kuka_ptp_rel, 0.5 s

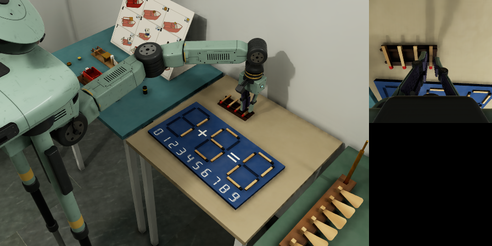R joints -2 98 88 58 85 96 127, 811 -302 48, 0 0 -100, -7 -100 0, 15. Torso joints 585. Base. Camera -138 -793 991, 54 46 -71, 65 -76 0

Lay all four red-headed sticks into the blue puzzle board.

PTP_REL {A1 -0.18, A2 -0.70, A3 0.42, A4 0.55, A5 0.38, A6 -0.75, A7 -0.80}
GRIP(6.5)
